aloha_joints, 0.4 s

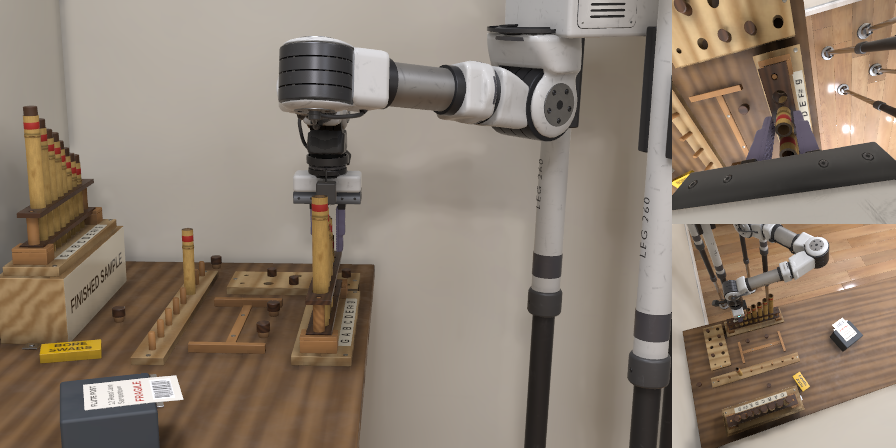R joints -20 100 101 135 90 75 -4, 479 -244 878, 0 -1 -100, -94 33 0, 27. Torso joints 655. Base. Camera 898 1299 1308, -26 -93 -24, -96 27 -1
[-0.358, 1.744, 1.756, 2.350, 1.577, 1.309, -0.066, 0.25, 0.655, 0.000, 0.000, 0.000]

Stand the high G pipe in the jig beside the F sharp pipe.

[-0.362, 1.753, 1.737, 2.352, 1.559, 1.315, -0.063, 0.30, 0.655, 0.000, 0.000, 0.000]
